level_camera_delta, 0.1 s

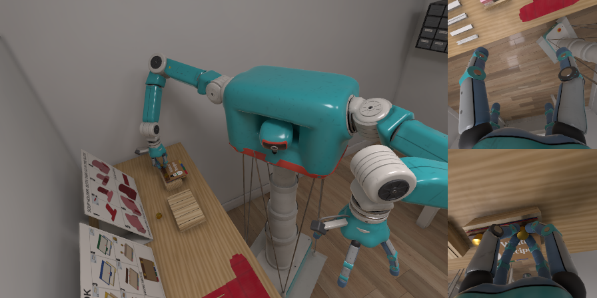R -396 775 963, 0 100 0, 51 0 86, 17, tips 0 -15 124, 16 0 123, 0 15 124, -14 0 125. L 212 496 287, 0 100 0, -81 0 59, 126, tips 0 73 123, 73 0 123, 0 -73 123, -73 0 123. Base. Camera 851, -6 59 80, 99 11 0

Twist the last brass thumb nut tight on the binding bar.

R500500500500502500496t500503498i495500499m500496497r505500497 L500500500 B500500500
